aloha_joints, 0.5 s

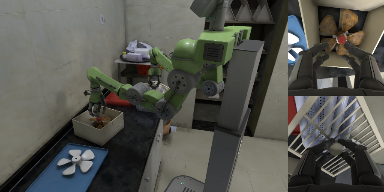R joints 10 -11 95 32 113 157 -108, 505 -276 195, 0 1 -100, -87 -50 0, 6, tips 21 -10 144, 18 12 145, -18 8 145, -18 -10 145. L joints 1 22 64 18 131 132 -131, 620 207 153, 0 1 -100, 14 -99 -1, 38, tips 18 27 146, 18 -27 147, -18 -27 147, -18 27 147. Torso joints 640. Base. Camera -211 939 788, 50 -75 -43, -83 -56 0
[0.020, 0.390, 1.113, 0.322, 2.293, 2.305, -2.295, 0.30, 0.018, 0.027, 0.146, 0.018, -0.027, 0.147, -0.018, -0.027, 0.147, -0.018, 0.027, 0.147, 0.179, -0.190, 1.653, 0.562, 1.966, 2.734, -1.877, 0.05, 0.021, -0.010, 0.144, 0.018, 0.012, 0.145, -0.018, 0.008, 0.145, -0.018, -0.010, 0.145, 0.640, 0.000, 0.000, 0.000]

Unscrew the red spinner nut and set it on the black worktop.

[0.019, 0.390, 1.112, 0.323, 2.294, 2.304, -2.293, 0.31, 0.018, 0.026, 0.147, 0.018, -0.028, 0.146, -0.018, -0.027, 0.147, -0.018, 0.027, 0.147, 0.180, -0.186, 1.650, 0.560, 1.967, 2.733, -1.878, 0.00, 0.018, 0.014, 0.130, 0.019, -0.028, 0.117, -0.017, -0.028, 0.118, -0.017, 0.027, 0.119, 0.640, 0.000, -0.005, -0.026]
